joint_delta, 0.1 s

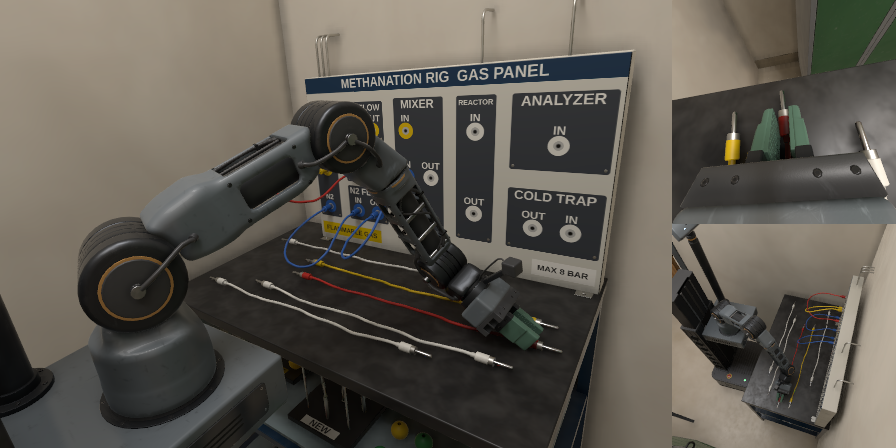R joints 24 62 87 91 -52 143, 505 -363 22, -4 -85 -53, -100 5 0, 15. Torso joints 512. Base. Camera -156 -483 485, 74 57 -35, 58 -81 -10

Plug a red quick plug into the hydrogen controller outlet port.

R501486507503502493486 B500500500
